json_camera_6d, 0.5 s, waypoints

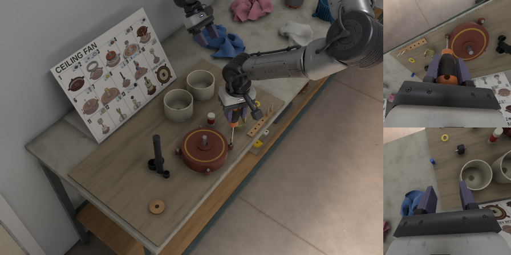R 62 -325 1458, 49 82 29, -68 57 -46, 50. L 130 -43 1194, 1 64 77, -95 23 -19, 33. Base. Camera 1105, 0 -63 -78
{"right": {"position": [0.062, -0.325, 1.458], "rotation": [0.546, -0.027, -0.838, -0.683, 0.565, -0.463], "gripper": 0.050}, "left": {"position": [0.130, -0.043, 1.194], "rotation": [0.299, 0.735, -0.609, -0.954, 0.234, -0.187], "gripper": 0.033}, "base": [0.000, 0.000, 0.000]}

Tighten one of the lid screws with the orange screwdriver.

{"right": {"position": [0.063, -0.325, 1.457], "rotation": [0.546, -0.027, -0.838, -0.683, 0.565, -0.463], "gripper": 0.050}, "left": {"position": [0.129, -0.043, 1.194], "rotation": [0.985, 0.125, -0.116, -0.170, 0.764, -0.622], "gripper": 0.000}, "base": [0.000, 0.000, 0.000]}
